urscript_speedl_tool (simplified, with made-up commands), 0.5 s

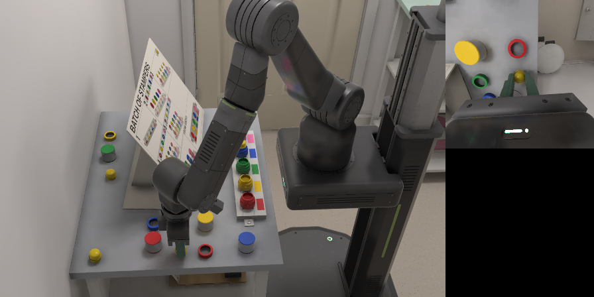R -95 985 776, 0 100 1, 5 1 -100, 23. Base. Camera 1013, 0 66 75, 100 0 0

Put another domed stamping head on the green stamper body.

speedl(in_tool([0.088, -0.139, -0.102, 0.00, 0.00, 0.00]), a=5)
rq_move(214)
set_base([0.000, 0.000, 0.000])
